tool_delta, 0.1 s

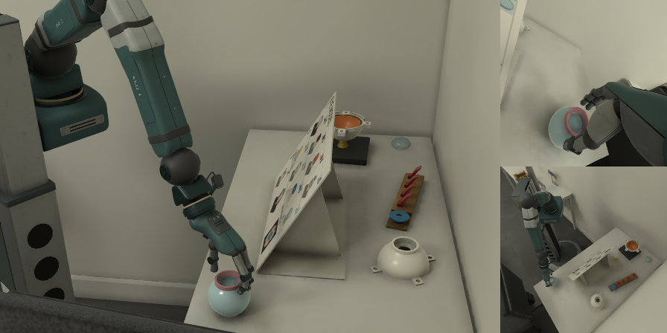R -55 802 1046, 0 100 0, 69 0 -73, 72, tips 15 4 125, 24 90 126, 6 90 125. Base. Camera 887, -1 47 88, 100 2 0

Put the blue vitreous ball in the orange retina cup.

R500500502500500500501t500499500i500500500m500500500 B500500500
